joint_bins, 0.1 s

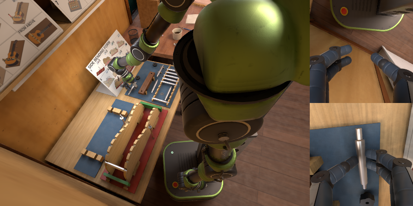R joints 33 27 29 -5 -96 -7, 411 -451 824, 0 0 -100, 90 -43 0, 11, tips 0 -13 143, 12 14 145, -12 14 145. L joints -3 -17 40 2 -63 1, 35 220 661, 0 0 -100, -100 0 0, 34, tips 0 26 146, 12 -25 147, -12 -25 147. Torso joints 841. Base. Camera 167 391 1846, 6 -56 -83, -99 4 -10

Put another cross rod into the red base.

128 122 143 129 119 128 0 128 128 128 128 128 128 128 128 128 129 128 128 128 128 128 69 128 128 128 128 128 128 128 128 128 128 128 128 128
